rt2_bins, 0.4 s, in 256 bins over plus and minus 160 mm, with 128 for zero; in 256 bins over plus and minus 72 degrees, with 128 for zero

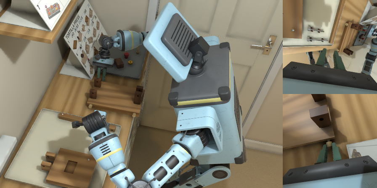R 571 -246 27, -1 49 -87, 100 1 -1, 16. L 450 227 195, 0 -58 -81, 0 -81 58, 24. Base. Camera 226 1167 1380, 5 -71 -71, -98 -18 10

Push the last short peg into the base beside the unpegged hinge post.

0 128 135 128 128 128 128 255 128 128 128 128 128 128 198 128 128 128
